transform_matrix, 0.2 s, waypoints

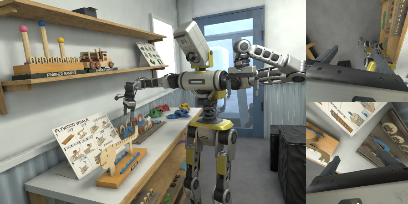R 366 -391 224, 4 -20 -98, -31 -93 18, 110. L 249 328 390, 0 0 -100, 0 -100 0, 110. Base. Camera 1206 692 553, -70 -69 -18, -69 72 -9
right matrix: 0.951 -0.307 0.040 0.366 -0.294 -0.935 -0.201 -0.391 0.099 0.179 -0.979 0.224; gripper: 0.110
left matrix: 1.000 0.000 0.000 0.249 0.000 -1.000 -0.002 0.328 0.000 0.002 -1.000 0.390; gripper: 0.110
base: 0.000 0.000 0.000

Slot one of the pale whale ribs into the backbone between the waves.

right matrix: 0.792 -0.609 0.044 0.278 -0.594 -0.785 -0.179 -0.506 0.144 0.115 -0.983 0.192
left matrix: 1.000 -0.002 0.000 0.249 -0.002 -1.000 -0.001 0.328 0.000 0.001 -1.000 0.390
